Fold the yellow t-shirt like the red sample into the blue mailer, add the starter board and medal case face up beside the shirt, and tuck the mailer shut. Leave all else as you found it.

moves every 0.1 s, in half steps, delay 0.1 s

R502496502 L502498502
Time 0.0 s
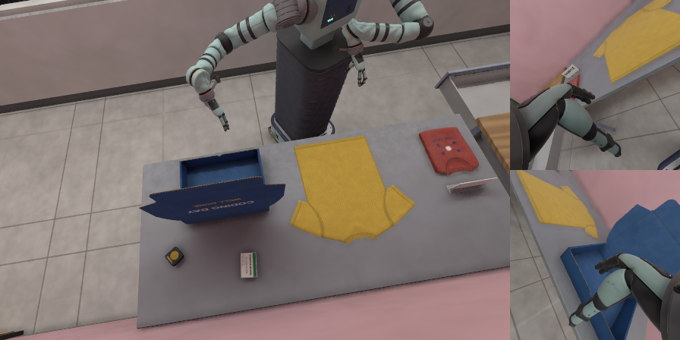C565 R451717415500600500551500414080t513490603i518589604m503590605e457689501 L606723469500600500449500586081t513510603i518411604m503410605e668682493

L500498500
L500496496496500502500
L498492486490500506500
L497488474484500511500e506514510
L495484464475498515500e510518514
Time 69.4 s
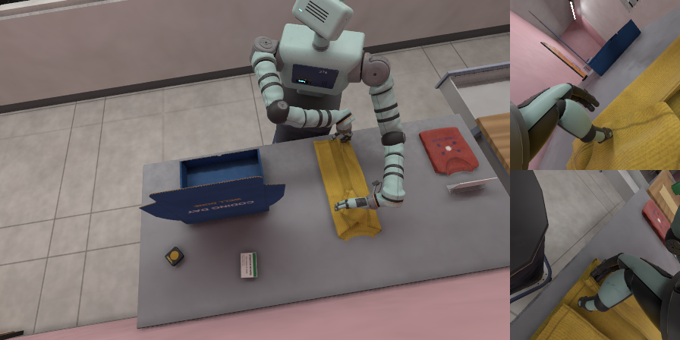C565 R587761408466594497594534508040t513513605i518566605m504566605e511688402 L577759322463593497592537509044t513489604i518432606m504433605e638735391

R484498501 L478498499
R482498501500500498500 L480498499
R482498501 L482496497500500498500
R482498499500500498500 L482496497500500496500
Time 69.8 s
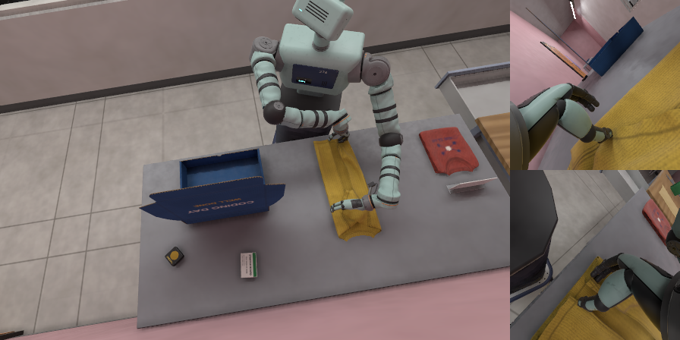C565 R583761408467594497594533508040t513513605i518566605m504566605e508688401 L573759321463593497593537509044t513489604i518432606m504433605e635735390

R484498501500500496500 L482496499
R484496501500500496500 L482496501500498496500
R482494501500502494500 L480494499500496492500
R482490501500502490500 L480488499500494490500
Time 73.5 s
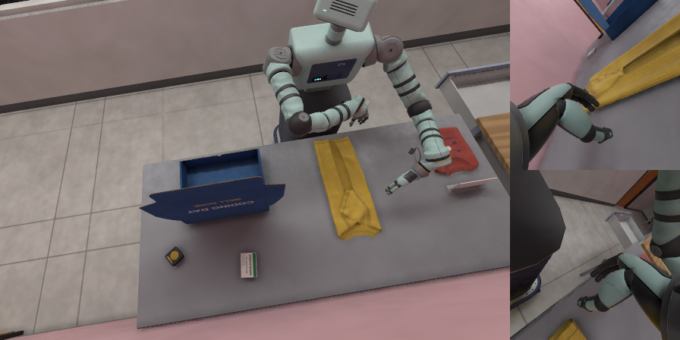C565 R609751424488599494590514541040t513513605i518566605m504566605e530688386 L631750340486598490581517556044t513489604i518432606m504433605e671728424

R476494491500518498500 L487492534502490498500
R468492489500524498500 L483490543502488498500
R462492487500528498500 L478490549502486498500
R460492485500530496500 L476492553504484498500
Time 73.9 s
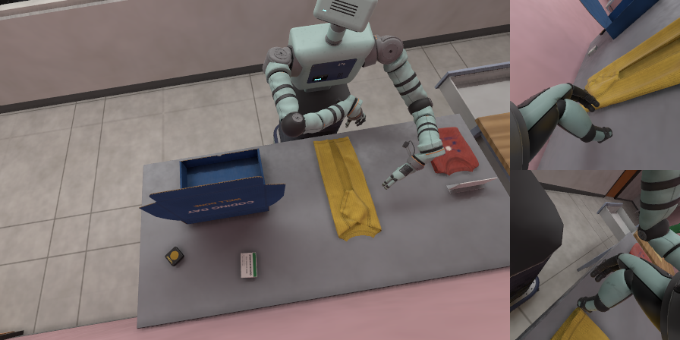C565 R603750422489599496596512526042t513512605i518566605m504566605e524686385 L628749347488599490577515562042t513488604i518433606m504434605e675730429

R461494483500532496500 L476494553504482498500
R461496483500532498500 L474494553504484496500
R462496485498532498500 L474494553504484496500
R464496485498532496500 L474496553504484498500e505510520
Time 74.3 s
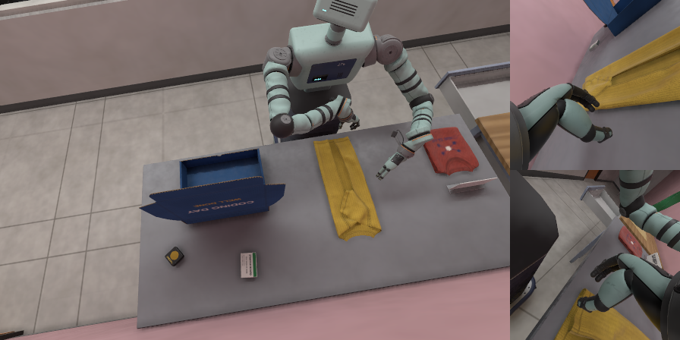C565 R595749418491600499600509503042t513512605i518566605m504566605e513686384 L623748359492599491568512572042t513488604i518433606m504434605e679732436

R464496485500532496500 L474496553504484498500e501512518
R462496485500532498500 L474496553504484498500e502508512
R464498485500532498500 L472496551504484496500e502506508
R466498485500532498500 L472498551504484496500
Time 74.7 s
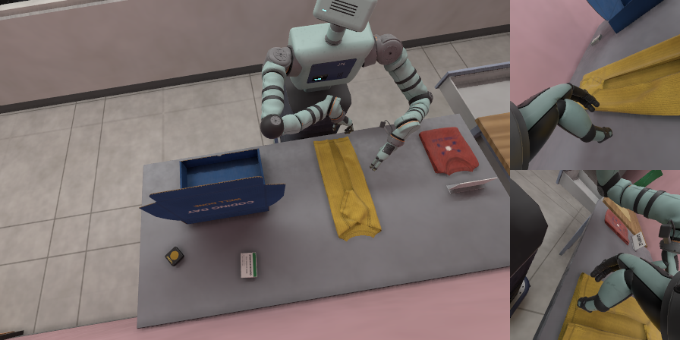C565 R588749414493600501597507478042t513512605i518566605m504566605e504687385 L618748370495600493558509581042t513488604i518433606m504434605e681734440

R466498485498532498500 L472498551504484498500
R466498487498532498500 L470500551504486498500
R468500487498532498500 L468500553504486498500
R468502485498532498500 L466502555504486498500
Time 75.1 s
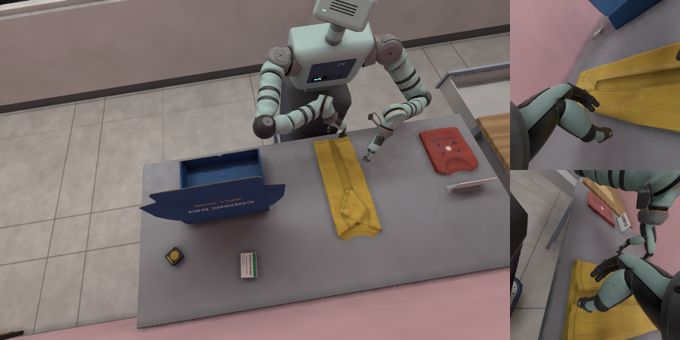C565 R581749411496600502589504455042t513512605i518566605m504566605e497689386 L612748381497600494548506587042t513488604i518433606m504434605e681735442

R468504487498532498500 L464506553504488498500
R470504487498532500500 L462508553504488498500e472524495
R472508487498532500500 L464510551504486500500
R472510489496530498500 L468512547504486498500
